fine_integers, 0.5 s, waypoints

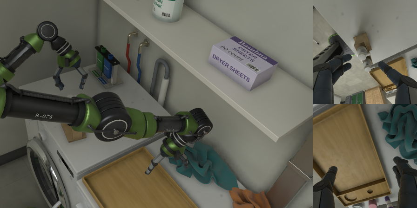R 660 -166 138, 0 0 -100, 100 0 0, 126, tips 0 -75 146, 12 74 147, -12 74 147. L 388 252 227, 1 -24 -97, 94 -32 9, 62, tips 0 40 145, 12 -39 146, -12 -39 146. Base. Camera 233 -753 1086, 36 65 -67, 92 -35 15
66035,-16598,13816,-22200,-22202,40,12610,0,-7483,14560,1151,7361,14675,-1152,7361,14675,38821,25158,22737,23890,16999,-1863,6159,0,4000,14504,1151,-3867,14648,-1152,-3870,14645,0,0,0

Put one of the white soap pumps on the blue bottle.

66034,-16596,13813,-22202,-22204,56,12610,0,-7483,14560,1152,7360,14675,-1151,7360,14675,38005,23995,21063,23943,16632,-2131,6262,0,4024,14506,1152,-3962,14629,-1151,-3965,14626,-5,-6,-1
